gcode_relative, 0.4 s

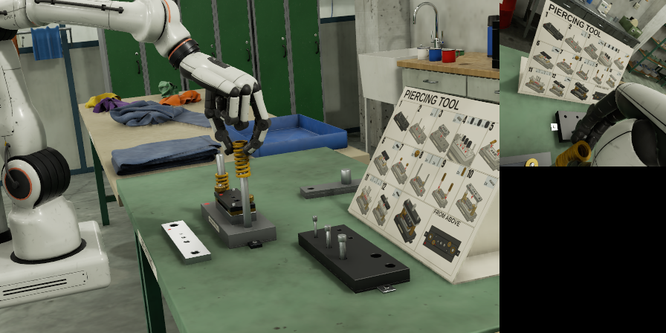R 461 -292 202, 3 -2 -100, 81 -58 4, 22, tips 21 45 176, 33 88 178, 8 87 178, -15 61 79, -31 60 72. Base. Camera 129 -1501 469, 27 93 -24, 95 -30 -9

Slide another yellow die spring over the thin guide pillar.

G91 G1 X0.0 Y0.6 Z-43.3 A0.0 B0.0 C0.0 S6.8
